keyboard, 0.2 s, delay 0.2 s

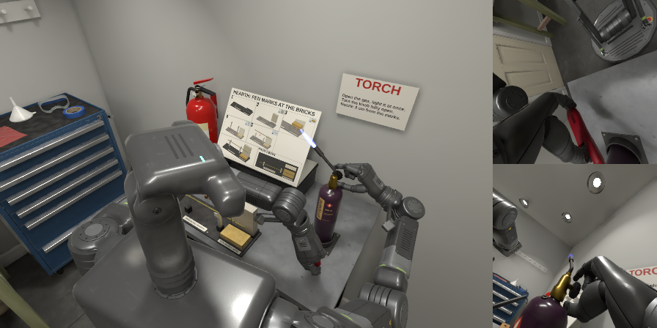R 271 583 694, -78 28 56, -22 -96 16, 26, tips 15 18 124, 15 76 126, 7 43 71, -10 41 61, -22 40 56. L 182 733 525, 48 73 49, -5 -54 84, 86, tips 15 3 124, 24 -98 126, 6 -98 125, -10 -43 56, -22 -41 51. Base. Camera 867, -1 61 79, 100 2 0

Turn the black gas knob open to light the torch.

R> a1 w1 k8 l11 little 0 0 1 L> d5 f10 s4 k7 q7 j2 x15 thumb 0 1 0 ring 0 1 1 little 1 0 1
